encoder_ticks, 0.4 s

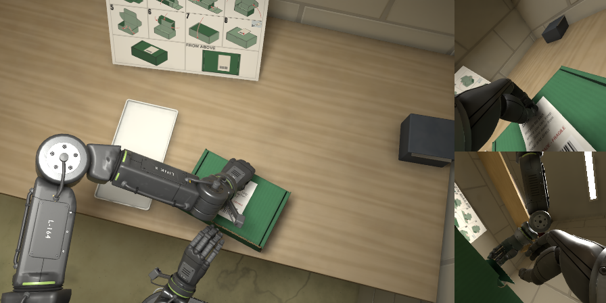R joints -11 3 -60 111 -117 -69 75, 366 5 948, 91 -33 -26, 29 5 96, 24, tips 13 21 104, 17 57 106, 4 57 105, -11 58 102, -23 60 92. L joints 97 20 -114 108 43 -58 90, 515 -24 917, 9 -4 -100, -94 33 -10, 0, tips 11 -38 103, 17 -42 106, 3 -41 105, -11 -42 102, -23 -44 92. Torso joints 711. Base. Camera 218 -82 2043, 30 10 -95, 33 -94 0
1920,2083,1364,3315,716,1257,2905,24,13,21,104,17,57,106,4,57,105,-11,58,102,-23,60,92,3152,2280,749,3276,2535,1389,3069,0,11,-38,103,17,-42,106,3,-41,105,-11,-42,102,-23,-44,92,711,0,0,2048

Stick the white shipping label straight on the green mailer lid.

1860,2159,1337,3395,686,1228,2905,24,13,21,104,17,57,105,4,57,105,-11,58,102,-23,59,91,3144,2277,744,3269,2530,1393,3069,0,14,-50,99,16,-33,102,4,-38,103,-11,-42,102,-23,-44,92,710,0,0,2048
